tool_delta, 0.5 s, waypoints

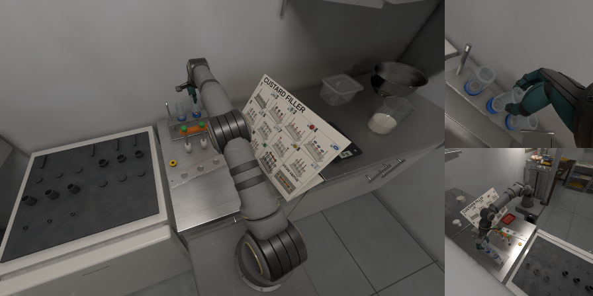R -125 519 694, 2 100 1, -35 0 94, 30, tips 13 16 104, 20 58 105, 5 59 106. Base. Head -19 52. Camera 690, 0 78 62, 100 0 0

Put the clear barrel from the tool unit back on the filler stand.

R500500508500500500485t501509499i499497499m500495499 B500500500
